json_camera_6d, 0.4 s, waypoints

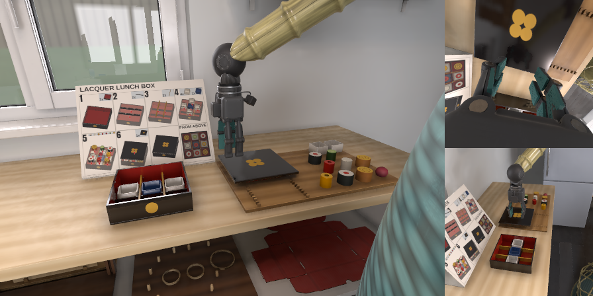R 22 -3 708, 3 93 36, 26 34 -90, 58. Base. Camera 356, -3 -93 -36
{"arm": {"position": [0.022, -0.003, 0.708], "rotation": [0.966, -0.116, 0.231, 0.257, 0.341, -0.904], "gripper": 0.058}, "base": [0.000, 0.000, 0.000]}

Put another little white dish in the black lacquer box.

{"arm": {"position": [0.155, -0.031, 0.771], "rotation": [0.966, -0.121, 0.229, 0.257, 0.338, -0.905], "gripper": 0.058}, "base": [0.000, 0.000, 0.000]}
